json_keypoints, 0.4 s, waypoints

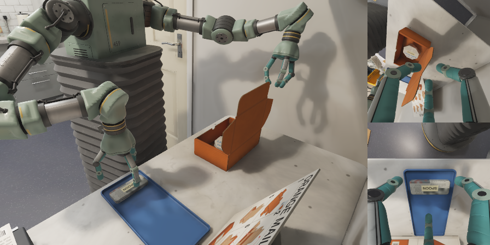R 313 -307 77, 0 0 -100, 72 69 0, 117, tips 0 -67 147, 58 33 147, -57 33 147. L 649 202 253, -9 -33 -94, 70 65 -29, 37, tips 0 26 146, 23 -13 147, -23 -13 147. Base. Camera 727 -672 538, -42 76 -49, 88 48 -1
{"right": {"points": [312.9, -307.1, 196.8, 263.8, -354.1, 76.5, 362.4, -259.4, 77.0], "thumb": [0.0, -66.7, 146.8], "index": [57.5, 32.7, 146.5], "middle": [-57.5, 33.0, 146.7]}, "left": {"points": [659.4, 242.0, 365.6, 668.8, 221.0, 244.4, 629.1, 183.9, 261.1], "thumb": [0.0, 26.4, 146.2], "index": [22.7, -13.0, 146.7], "middle": [-23.2, -13.3, 146.6]}, "base": [0.0, 0.0, 0.000]}

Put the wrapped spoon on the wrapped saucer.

{"right": {"points": [314.4, -304.6, 196.4, 265.3, -351.7, 76.1, 364.1, -256.8, 76.7], "thumb": [0.0, -66.5, 146.8], "index": [57.8, 32.9, 146.5], "middle": [-57.7, 33.2, 146.7]}, "left": {"points": [659.2, 242.0, 365.7, 668.8, 221.0, 244.5, 628.6, 183.5, 261.5], "thumb": [0.0, 26.6, 146.3], "index": [23.0, -13.3, 146.8], "middle": [-23.6, -13.4, 146.7]}, "base": [-0.2, 0.2, 0.000]}
